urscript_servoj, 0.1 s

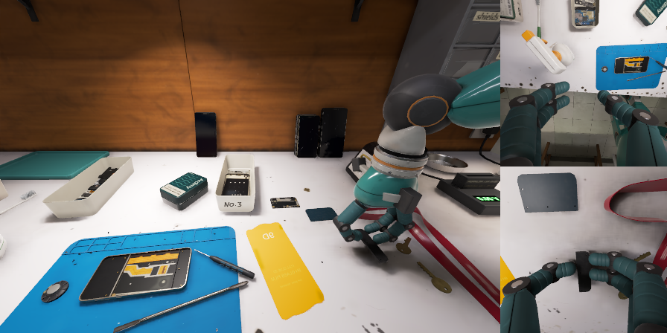R joints 70 59 -78 104 -107 73 -34, 432 -214 770, 1 -1 -100, 12 -99 1, 16, tips 0 -18 130, 12 14 131, -12 14 131. L joints 78 102 -55 117 -73 91 -52, 372 385 1045, 0 0 -100, 1 -100 0, 39, tips 0 29 145, 12 -28 146, -12 -28 147. Torso joints 470. Base. Head -1 29. Camera 199 -1 1047, 88 -1 -48, -1 -100 0
servoj([1.2265, 1.0230, -1.3541, 1.8131, -1.8685, 1.2679, -0.5957]) # right
rq_move(223) # right
set_thumb([0.000, -0.018, 0.130]) # right
set_index([0.012, 0.014, 0.131]) # right
set_middle([-0.012, 0.014, 0.131]) # right
servoj([1.3569, 1.7725, -0.9590, 2.0346, -1.2736, 1.5934, -0.9149]) # left
rq_move(175) # left
set_thumb([0.000, 0.029, 0.145]) # left
set_index([0.012, -0.028, 0.146]) # left
set_middle([-0.012, -0.028, 0.147]) # left
set_torso([0.470])
set_base([0.000, 0.000, 0.0000])
set_head([-0.0102, 0.4976])

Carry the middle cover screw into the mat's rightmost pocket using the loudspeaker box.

servoj([1.2417, 0.9901, -1.3527, 1.8078, -1.8692, 1.2867, -0.5698]) # right
rq_move(254) # right
set_thumb([0.000, -0.016, 0.128]) # right
set_index([0.012, 0.012, 0.130]) # right
set_middle([-0.012, 0.012, 0.130]) # right
servoj([1.3559, 1.7727, -0.9597, 2.0330, -1.2738, 1.5925, -0.9170]) # left
rq_move(174) # left
set_thumb([0.000, 0.028, 0.145]) # left
set_index([0.012, -0.028, 0.147]) # left
set_middle([-0.012, -0.027, 0.146]) # left
set_base([0.000, 0.000, -0.0001])
set_head([-0.0102, 0.4946])
